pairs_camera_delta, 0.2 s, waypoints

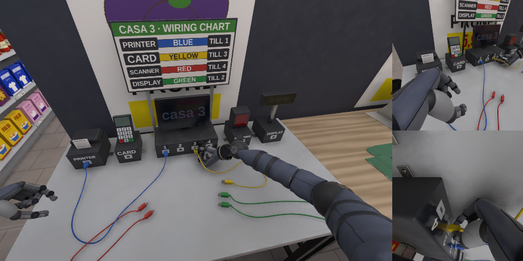R 4 94 810, -85 -31 42, -3 83 56, 0, tips 12 38 124, 16 60 126, 6 45 62, -10 43 56, -22 41 51. L -406 204 465, 64 52 57, 4 72 -70, 13, tips 14 -27 124, 15 -67 125, 7 -44 74, -10 -40 66, -21 -39 59. Base. Head -12 40. Camera 631, 0 -77 -64

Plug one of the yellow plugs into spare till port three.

R: position x=+1 y=+0 z=-1 rotation rx=+0.1 ry=+0.0 rz=+0.0 grip=+5 thumb thumb_x=+3 thumb_y=-11 thumb_z=+0 index index_x=-1 index_y=+7 index_z=-1 middle middle_x=+0 middle_y=+0 middle_z=+7 ring ring_x=+0 ring_y=-3 ring_z=+7 little little_x=+1 little_y=-2 little_z=+7 | L: position x=+1 y=-1 z=-1 grip=+1 thumb thumb_x=+0 thumb_y=+0 thumb_z=+0 index index_x=+0 index_y=+0 index_z=+0 middle middle_x=-1 middle_y=+0 middle_z=+0 ring ring_x=+0 ring_y=+0 ring_z=+0 little little_x=+0 little_y=+0 little_z=+0 | base forward=+0 left=+0 turn_left=+0.0
